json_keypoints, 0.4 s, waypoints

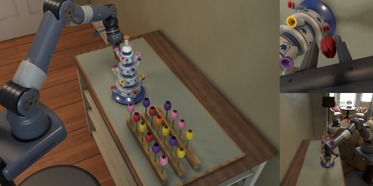R 603 18 173, -16 -37 -91, 38 83 -41, 34. Base. Camera -223 -837 1075, 54 47 -70, 65 -76 0
{"arm": {"points": [622.5, 63.2, 282.5, 593.1, -4.3, 183.9, 613.6, 40.7, 161.8]}, "base": [0.0, 0.0, 0.000]}

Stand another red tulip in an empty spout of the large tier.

{"arm": {"points": [623.5, 66.4, 291.0, 592.7, -4.2, 194.0, 616.1, 47.0, 168.9]}, "base": [0.1, 0.2, 0.000]}
